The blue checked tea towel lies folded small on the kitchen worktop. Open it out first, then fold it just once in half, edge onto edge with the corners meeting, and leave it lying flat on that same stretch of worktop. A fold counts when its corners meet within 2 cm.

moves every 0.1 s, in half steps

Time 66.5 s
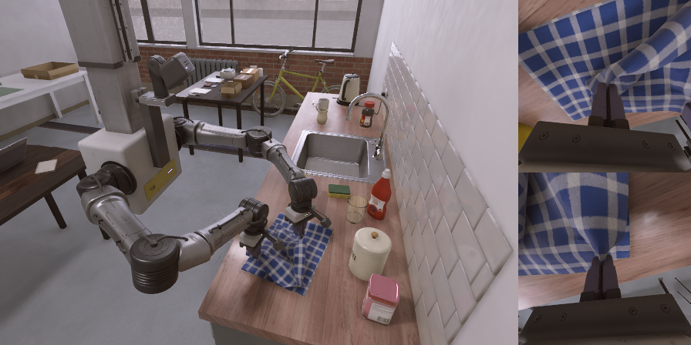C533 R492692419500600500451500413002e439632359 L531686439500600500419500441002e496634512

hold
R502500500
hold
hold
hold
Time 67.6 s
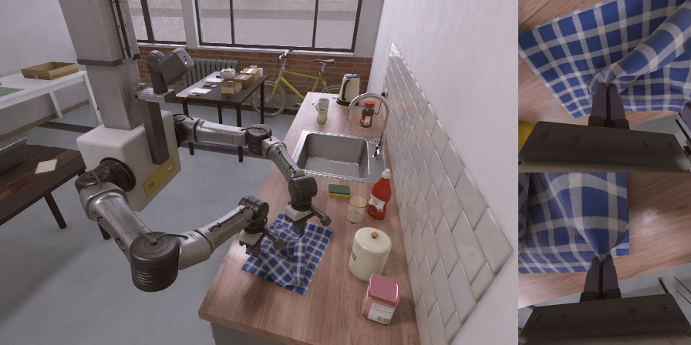C533 R492690419500600500451500413002e439631359 L531683439500600500419500441002e496632512

R502462500e502460502 L500462500e500460500
R500454500e500456500 L500454500e500456500
R500442500e500450500 L500442500e500448500
R500446498e500452500 L500446500e500452500
R500454500e500456500 L500456500e500456500
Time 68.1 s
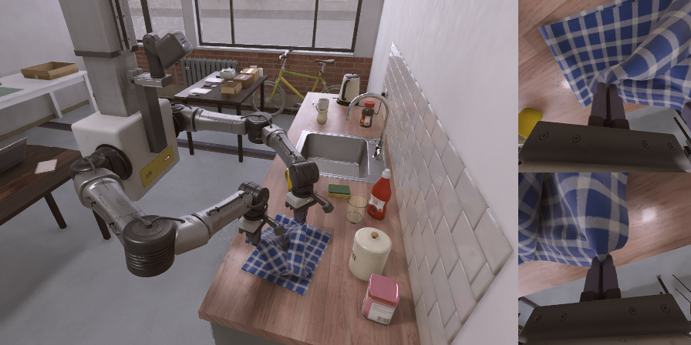C533 R492676419500600500451500413002e439618359 L531670439500600500419500441002e496619512

R498456500e502456502 L500458500e500456500
R500456500e502454502 L500456500e500456500
R500458500e502456502 L500456500e500456500
R500456500e502456502 L500456500e500454500
R500454500e500454500 L500454500e500452500
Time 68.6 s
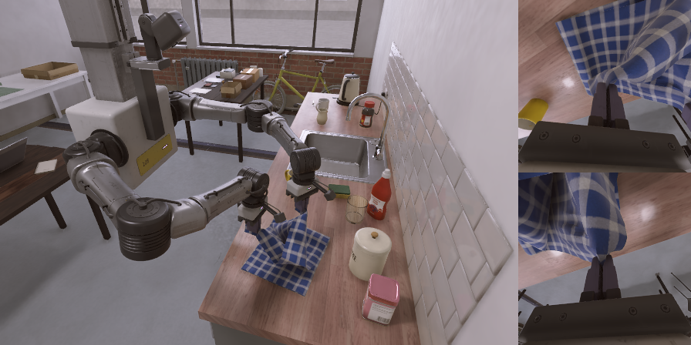C533 R492664419500600500452500413002e439606359 L531658439500600500419500441002e496607512

R500454500e500456500 L500454500e500454500
R500460500e502458502 L500460500e500460500
R500458500e502458502 L500458500e500458500
R500456500e502456502 L500454500e500456500
R500458500e502456502 L500458500e500456500
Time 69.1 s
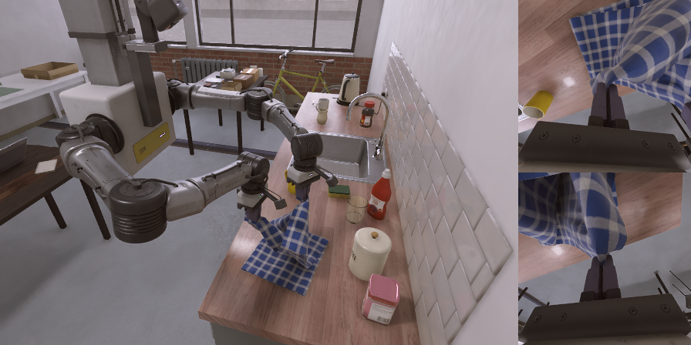C533 R492652419500600500451500413002e439594359 L531646439500600500419500441002e496595512

R500468500e502462502 L500470500e500462498
R500482500e502476502 L500482500e502476500
hold
hold
hold
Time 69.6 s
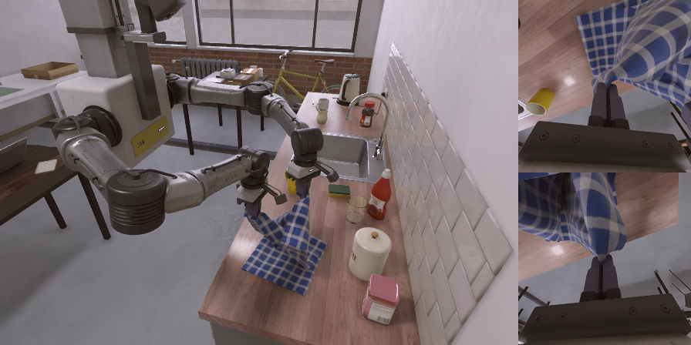C533 R492649419500600500452500413002e439588359 L531643439500600500419500441002e496589512

hold
hold
hold
R500494496498498500500 L499496504500502498500
R499488492496494499500 L497490508500502496500
R499480488495488495500 L496480513499502494500
